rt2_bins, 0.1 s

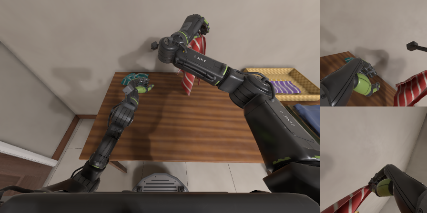R 657 -168 1155, 54 -70 -47, 53 -15 83, 0, tips 15 41 125, 22 51 126, 4 50 125, -12 46 122, -28 49 109. L 529 53 983, 64 -73 -25, -76 -64 -8, 22, tips 15 -29 124, 21 -65 125, 4 -66 125, -13 -66 122, -28 -67 109. Base. Head 0 52. Camera 98 0 1353, 62 0 -79, 0 -100 0

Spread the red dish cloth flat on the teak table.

0 128 128 128 128 128 128 255 128 128 128 128 128 128 128 128 128 128 128 128 128 128 128 128 128 128 128 128 128 196 128 128 128 128 128 128 128 128 128 128 128 128 128 128 128 128 128 128 128 128
